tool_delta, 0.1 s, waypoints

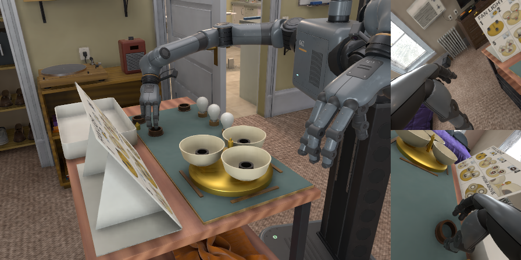R -163 462 1107, -1 100 -6, -5 -6 -100, 54, tips 17 12 124, 27 82 125, 6 82 125, -13 40 67. L 217 241 473, 0 100 0, 88 -1 47, 96, tips 17 13 122, 29 -106 123, 6 -107 125, -18 -107 121. Camera 518, -1 41 91, 100 3 0

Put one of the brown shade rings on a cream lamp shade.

R500500507500500500503t500499500i500501500m500500500r500500499 L500500500500500500500
